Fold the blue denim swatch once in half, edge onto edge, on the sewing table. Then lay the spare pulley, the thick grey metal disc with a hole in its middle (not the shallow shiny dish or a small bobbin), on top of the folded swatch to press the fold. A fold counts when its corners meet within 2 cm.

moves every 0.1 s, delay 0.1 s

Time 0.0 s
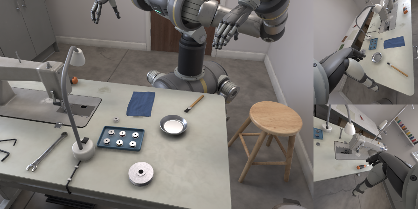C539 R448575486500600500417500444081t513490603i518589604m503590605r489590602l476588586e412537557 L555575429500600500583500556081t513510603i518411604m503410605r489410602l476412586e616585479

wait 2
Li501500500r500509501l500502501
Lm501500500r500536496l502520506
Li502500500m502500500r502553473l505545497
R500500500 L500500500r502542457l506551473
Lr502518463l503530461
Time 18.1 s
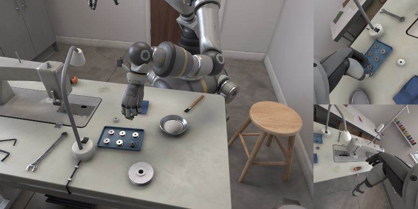C539 R448562486501600501417501444081t513490603i518589604m503590605r489590602l476588586e419531561 L477625396506598519535480592015t513475604i520447605m505447605r491466555l482467549e551603442

R502503501e498504497 L500501500
R502501501499500501500e499501499
hold
hold
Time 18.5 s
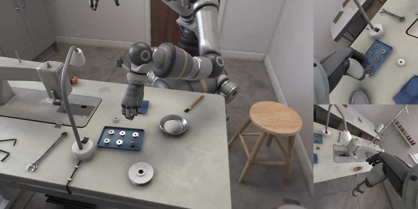C539 R449563486500600499417499444081t513490603i518589604m503590605r489590602l476588586e418533560 L478625396506598519535480592015t513475604i520447605m505447605r491466555l482467549e550605441

hold
hold
L502502491499501500500
L504503481498501501500
L506503469496501501500
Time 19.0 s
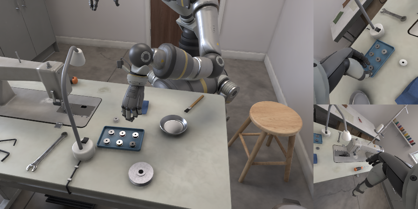C539 R448563486500600499417500444081t513490603i518589604m503590605r489590602l476588586e418533560 L478625394506598518535481592015t513475604i520447605m505447605r491466555l482467549e550605441

R500500500 L507503461495502502500
L508504457495503502500
L509504455495502502500
L509506454494502502500
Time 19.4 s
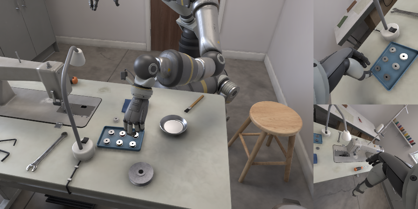C539 R448563486500600499417500444081t513490603i518589604m503590605r489590602l476588586e418533560 L481626376504599511539488591015t513475604i520447605m505447605r491466555l482467549e550602439

L509508455494502502500
L508511459495502502500
L507513464495502502500
L505513474496502502500
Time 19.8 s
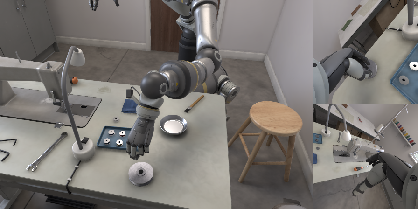C539 R448563486500600499417500444081t513490603i518589604m503590605r489590602l476588586e418533560 L484629359502600504541495591015t513475604i520447605m505447605r491466555l482467549e545598436

L502510484497501501500
L501505492
hold
hold
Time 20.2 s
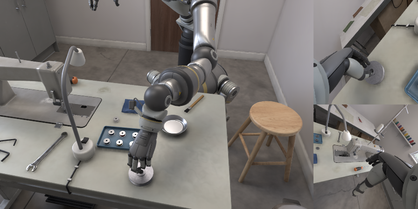C539 R448563486500600500417500444081t513490603i518589604m503590605r489590602l476588586e418533560 L486633351500600500543500590015t513475604i520447605m505447605r491466555l482467549e541596436

hold
Lt500502501i500497501m500499501
Lt500515502i501482500m500490501r500501504l501500501
Lt499534498i500466496m500470499r499492525l501500515
Lt499544490i499455488m499455491r497461541l498484534
Lt499540484i497463485m498460488r498433529l493449532
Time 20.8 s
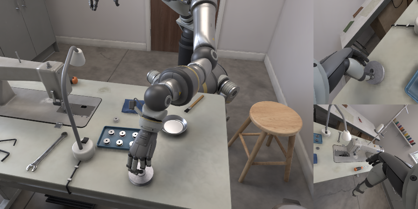C539 R448563486500600500417500444081t513490603i518589604m503590605r489590602l476588586e418533560 L486633351500600500543500590047t512490606i521428606m505434606r491467564l483468554e541596436

Li497478488m498473487r500438508l491432507
Lt501511492m499487492
Lt501504496r501485493l499478486
Li500499499r500491495l501492492
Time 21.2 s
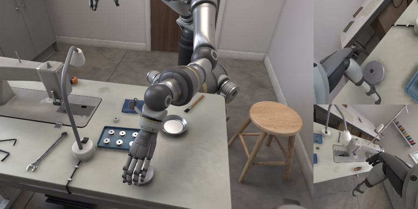C539 R448563486500600500417500444081t513490603i518589604m503590605r489590602l476588586e418533560 L486633351500600500543500590081t512530591i518391591m503391592r490398593l474403579e541596436

L500504499t500497502i500504503m500504503r499502503l503506506
L500511497t500493506i500507506m500508507r500509507l502510509
L500516497t500490508i500510508m500511508r500512509l501510509
L500517498t500490507i500511508m500511508r500511507l500504503
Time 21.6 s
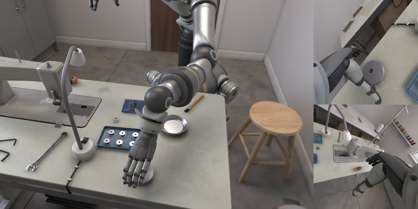C539 R448563486500600500417500444081t513490603i518589604m503590605r489590602l476588586e418533560 L486636350500600500543500590081t512528592i517394593m503394595r490396594l476404579e541596436

L500515499i500511507m500511507r500505503l500504503
L500512500t500494503i500506504m500505503r500505503
L500508500t500494503i500505503m500504502
Lt500496502i500504502m500502501
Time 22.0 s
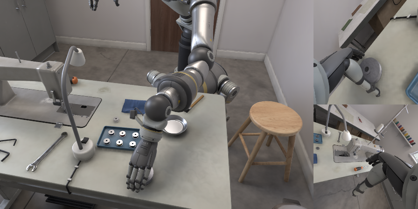C539 R448563486500600500417500444081t513490603i518589604m503590605r489590602l476588586e418533560 L486642350500600500543500590081t512517600i517406602m504406604r490406600l476410584e539597436

Lt500497500i500507502m500505501
Lt500503498i500501500m500501500
Lt500501500
Lt500498502i500500501m500502501r500504501l500503502
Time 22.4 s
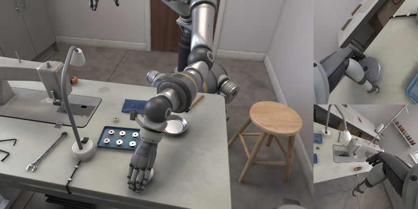C539 R448563486500600500417500444081t513490603i518589604m503590605r489590602l476588586e418533560 L486643350500600500543500590081t512513601i517412604m504410604r490408602l476411585e539597437

Lm500504501r500507501l500504503
Lt500495502i500503501
Lt500495502i500502501m500505500r500504500
Li500503501m500505500r500504500
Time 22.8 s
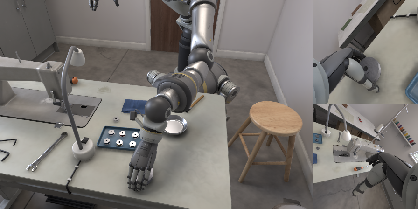C539 R448563486500600500417500444081t513490603i518589604m503590605r489590602l476588586e418533560 L486643350500600500543500590081t512511603i517412605m504413605r490414603l476414587e539597437

Lt500497501i500506501m500505500r500504500
Lt500497501m500505500r500504500
Lt500495500i500504499m500505500r500504500
Lt500495500i500503499m500505500r500504500l500498499
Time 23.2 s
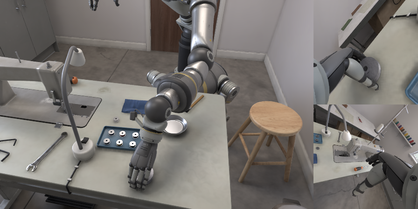C539 R448563486500600500417500444081t513490603i518589604m503590605r489590602l476588586e418533560 L486643350500600500543500590076t513507604i517419606m504419605r490419602l476415587e539597437

Lt500501500i500504500m499500500r500504500l500497498
Li500506500r500504500
Lt500489502i500505501m500502500r500504500l500501500
Lt501476502i500508501m501506500l500502501
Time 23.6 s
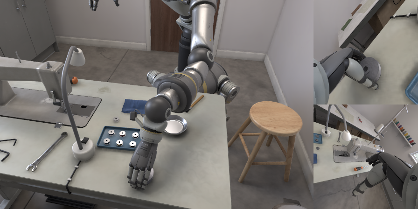C539 R448563486500600500417500444081t513490603i518589604m503590605r489590602l476588586e418533560 L486643350500600500543500590073t513507604i517422605m503421605r490424602l476413586e539597437

Lt501468500i500512501m501508500l500502501
Lt501473500i500515501m500508500r500503500l500502501
Lt500476499i500516500r500504500l500502501
Lm500509499l500502501
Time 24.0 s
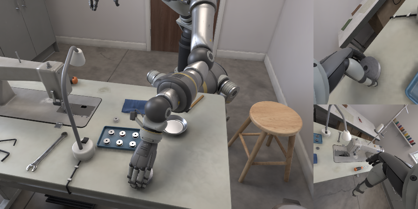C539 R448563486500600500417500444081t513490603i518589604m503590605r489590602l476588586e418533560 L486643350500600500543500590068t514501605i518421605m503421605r490425602l477419590e539597437

hold
hold
L500490500
L500479502
L498467509t499474500i499514500r500504500l500501501
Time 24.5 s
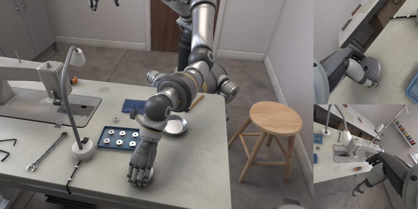C539 R448563486500600500417500444081t513490603i518589604m503590605r489590602l476588586e418533560 L486640350500600500543500590068t513502605i518422605m503422605r490426602l477421590e539597436

L497464520
L496474533
L495487543l500505502e529511508
L493496549
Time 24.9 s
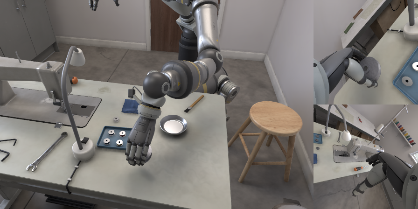C539 R448563486500600500417500444081t513490603i518589604m503590605r489590602l476588586e418533560 L484628361500600500543500590068t513502605i517422605m503422605r489426602l477422591e547598437

L493498550
L493501550
L493501549
L493501550
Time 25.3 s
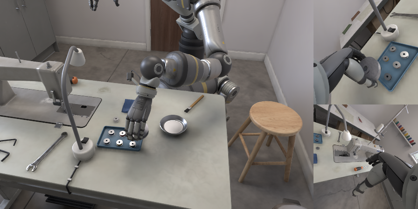C539 R448563486500600500417500444081t513490603i518589604m503590605r489590602l476588586e418533560 L481628383500600500543500590068t513502605i517422605m503422605r489426602l477427592e557604442

L493500550
L493501550
L493501549
L493501549
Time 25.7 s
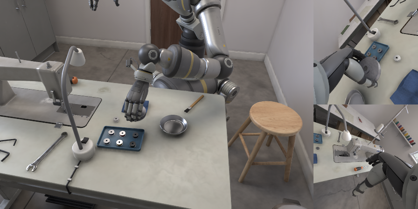C539 R448563486500600500417500444081t513490603i518589604m503590605r489590602l476588586e418533560 L479628405500600500543500590068t513502605i517422605m503422605r489426602l477427592e561609446

L493501549
L494505546e497511509
L494509540e498510509
L496513525
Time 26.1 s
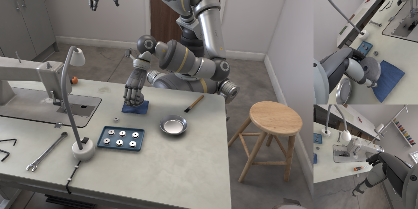C539 R448563486500600500417500444081t513490603i518589604m503590605r489590602l476588586e418533560 L476629423500600500543500590068t513502605i517422605m503422605r489426602l477427592e560615451

L498514511
L500510503
hold
hold
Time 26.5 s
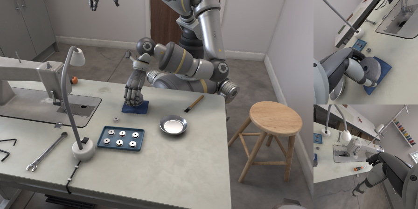C539 R448563486500600500417500444081t513490603i518589604m503590605r489590602l476588586e418533560 L475635430500600500543500590068t513502605i517422605m503422605r489426602l477427592e561618454

L500499500
L500501499
L502507497
L503513496
L502514497
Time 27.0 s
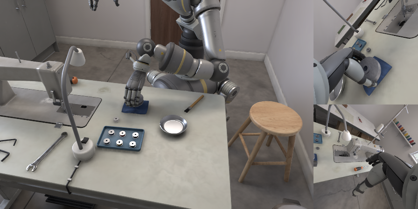C539 R448563486500600500417500444081t513490603i518589604m503590605r489590602l476588586e418533560 L475636430500600500543500590068t513502605i517422605m503422605r489426602l477427592e561618454

L501513499
L500510500
L500506500
L500503500
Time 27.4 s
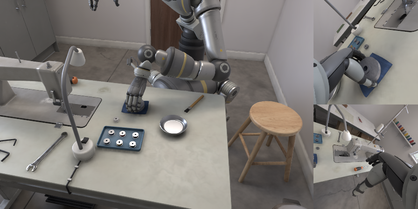C539 R448563486500600500417500444081t513490603i518589604m503590605r489590602l476588586e418533560 L476642429500600500543500590068t513502605i517422605m503422605r489426602l477427592e563619456

Lt500475500m500508500r502504500l500499500
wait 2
L500501500t500487501i500507500m500504500r500502500
Lt500499500i499500500m500500499r499500500
Lt500501500i500499500m500499500
Lr500499500l500499500
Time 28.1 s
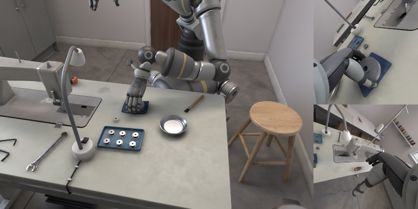C539 R448563486500600500417500444081t513490603i518589604m503590605r489590602l476588586e418533560 L476642429500600500543500590069t513503604i517421605m503421605r490426602l477426592e563619456

Lt500500501i500499500m500499500r500498500
Lm500499500l500498499
Lt500503499i500495500m500495500r500495500l500495498
Lt500507497i500492499m500491500r500488500l500490496
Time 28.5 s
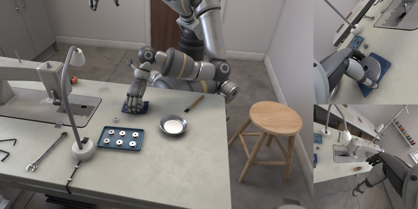C539 R448563486500600500417500444081t513490603i518589604m503590605r489590602l476588586e418533560 L476643429500600500543500590074t513506605i517420605m503420605r489424602l477425592e563619456

Lt500508497i500493499m500492500r500487500l499487494
Lt500504499i500496499m501495500r500491499
hold
Lt500499501l500497498
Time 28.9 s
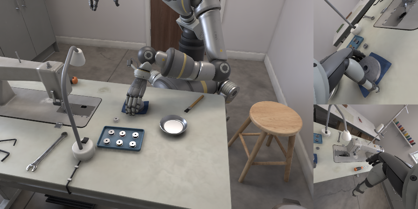C539 R448563486500600500417500444081t513490603i518589604m503590605r489590602l476588586e418533560 L476643429500600500543500590081t513513602i517411604m503411605r489411602l477415587e563619456

L500494500
L500483500
L504471498
L512461495
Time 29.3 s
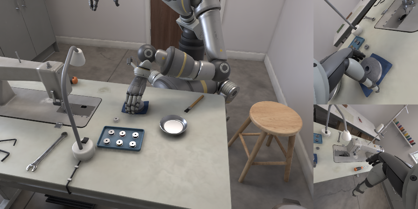C539 R448563486500600500417500444081t513490603i518589604m503590605r489590602l476588586e418533560 L476641429500600500543500590081t513512603i517411604m504410605r489410602l477414587e563618455

L521459492
L528465489
L528474489
L521481491e519485494
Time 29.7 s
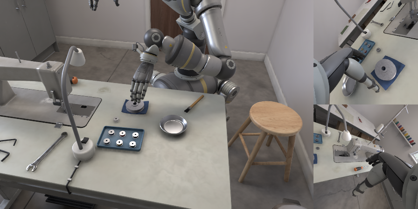C539 R448563486500600500417500444081t513490603i518589604m503590605r489590602l476588586e418533560 L484623425500600500543500590081t513512603i517411604m504410605r489409602l477415587e567612450

L513489495
L505496498
hold
hold
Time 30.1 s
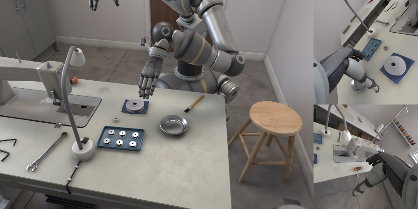C539 R448563486500600500417500444081t513490603i518589604m503590605r489590602l476588586e418533560 L491617423500600500543500590081t513512603i517411604m504410605r489409602l477415587e573608449

L500500500
hold
hold
hold
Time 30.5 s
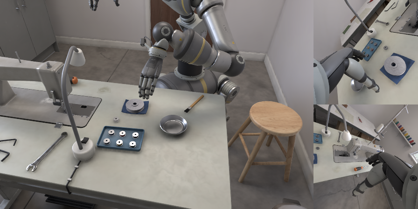C539 R448563486500600500417500444081t513490603i518589604m503590605r489590602l476588586e418533560 L491617423500600500543500590081t513512603i517411604m504410605r489409602l477415587e573608449

hold
hold
hold
hold
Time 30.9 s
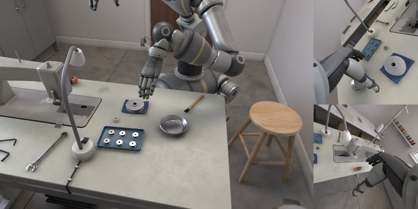C539 R448563486500600500417500444081t513490603i518589604m503590605r489590602l476588586e418533560 L491617423500600500543500590081t513512603i517411604m504410605r489409602l477415587e573608449

done
